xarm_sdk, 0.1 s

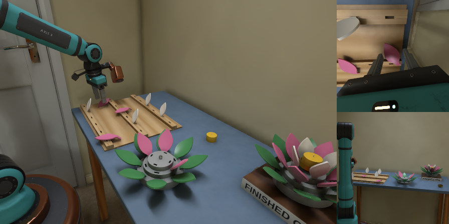R 506 133 41, 12 4 -99, -15 99 2, 55. Camera 204 -792 406, 56 71 -42, 79 -61 2
arm.set_servo_cartesian([506.2, 133.1, 41.5, 178.9, 6.9, -171.8])
arm.set_gripper_position(423)

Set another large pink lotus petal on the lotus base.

arm.set_servo_cartesian([509.4, 133.1, 52.8, 177.5, 21.7, -166.6])
